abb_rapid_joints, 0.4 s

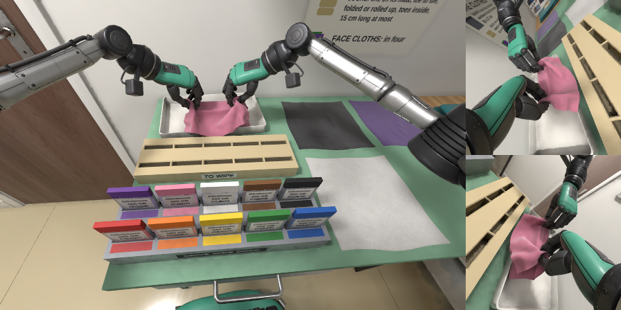R joints 84 41 -65 77 102 -62 -56, 639 -120 898, 22 9 -97, 17 98 14, 0, tips 17 48 120, 21 61 125, 4 57 124, -13 54 122, -28 56 109. L joints 94 30 -79 73 103 -54 -48, 642 20 896, 22 -8 -97, -16 98 -12, 0, tips 17 -47 121, 21 -62 126, 4 -60 126, -13 -54 122, -28 -56 109. Torso joints 179. Base. Head -10 38. Camera 174 -15 1218, 63 -14 -76, -17 -98 4
T_ROB_R: MoveAbsJ [84.5,40.8,-65.4,77.1,101.8,-61.8,-55.9], vmax, fine, tool0;
T_ROB_R: g_MoveTo 0.0;
T_ROB_R: Set_thumb [17.1,48.1,119.9];
T_ROB_R: Set_index [21.2,61.5,125.4];
T_ROB_R: Set_middle [3.6,57.5,124.3];
T_ROB_R: Set_ring [-12.7,54.4,121.6];
T_ROB_R: Set_little [-28.0,56.5,108.8];
T_ROB_L: MoveAbsJ [93.5,29.7,-79.1,73.2,102.8,-54.0,-48.2], vmax, fine, tool0;
T_ROB_L: g_MoveTo 0.0;
T_ROB_L: Set_thumb [16.6,-46.7,121.2];
T_ROB_L: Set_index [21.0,-61.5,125.6];
T_ROB_L: Set_middle [4.4,-59.8,125.5];
T_ROB_L: Set_ring [-12.7,-54.2,121.5];
T_ROB_L: Set_little [-27.6,-55.6,109.0];
Set_torso [179.3];
Set_base [0.0,0.0,0.0];
Set_head [-10.0,38.1];

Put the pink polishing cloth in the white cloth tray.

T_ROB_R: MoveAbsJ [83.0,34.8,-65.0,65.9,101.5,-59.7,-63.9], vmax, fine, tool0;
T_ROB_R: Set_thumb [18.2,64.4,111.1];
T_ROB_R: Set_index [20.1,43.7,118.4];
T_ROB_R: Set_middle [4.1,51.5,121.6];
T_ROB_R: Set_ring [-12.7,55.2,121.6];
T_ROB_R: Set_little [-27.9,56.5,108.8];
T_ROB_L: MoveAbsJ [91.2,23.8,-78.7,61.2,104.2,-51.9,-57.0], vmax, fine, tool0;
T_ROB_L: Set_thumb [18.8,-66.5,111.1];
T_ROB_L: Set_index [20.3,-43.8,118.8];
T_ROB_L: Set_middle [4.7,-51.0,121.7];
T_ROB_L: Set_ring [-12.7,-54.3,121.5];
T_ROB_L: Set_little [-27.7,-55.5,109.0];
Set_head [-10.1,38.1];
